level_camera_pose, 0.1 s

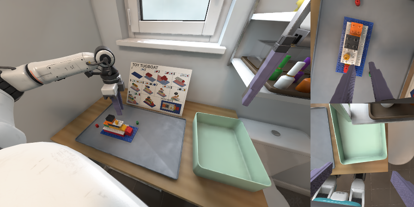R 281 153 161, 0 100 0, 85 0 -52, 128. L -179 367 384, -1 100 0, -5 0 100, 29. Base. Head 31 40. Camera 512, 0 64 77, 100 0 0
R570538290500600500585500448128 L455592346499600500495500600029 B500500500 E500500

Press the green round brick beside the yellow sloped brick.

L463597348500600500463500593029
